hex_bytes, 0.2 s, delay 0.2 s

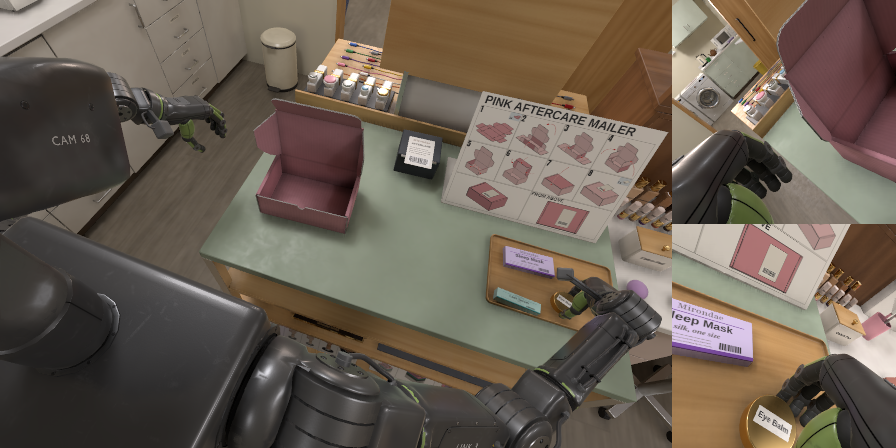R 586 709 262, 1 100 1, 70 -2 71, 45, tips 14 15 124, 21 78 126, 4 73 125, -12 70 121, -28 72 109. L -265 546 586, 12 98 13, -65 18 -73, 42, tips 15 -19 124, 21 -76 125, 4 -75 125, -13 -75 122, -27 -78 110. Base. Camera 1580, 5 83 55, 100 -5 0

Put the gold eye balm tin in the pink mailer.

96B79164A8068057FFAEC8008008008008008008008008008008008008008008007FF8057FE80080080090F800800800800800800800800800800800800800800800800800800
